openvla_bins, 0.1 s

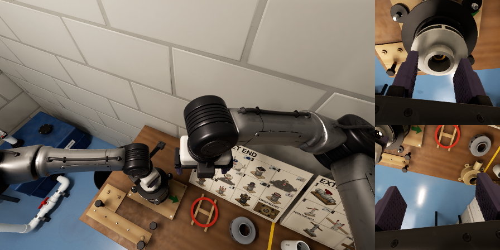R 34 97 415, 0 54 84, 100 -1 1, 94. L -145 191 636, 0 54 84, 73 57 -37, 49. Base. Camera 878, 0 -54 -84

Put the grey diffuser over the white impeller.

136 140 138 128 132 133 255 118 121 119 128 119 114 133 128 128 128
